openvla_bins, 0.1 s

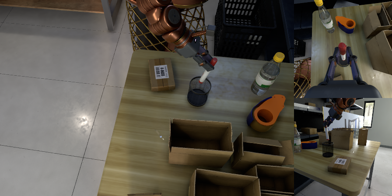R 212 -117 828, 72 50 48, -25 83 -49, 19. Camera 891, -4 -51 -86

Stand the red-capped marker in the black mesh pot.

128 131 133 128 128 128 1
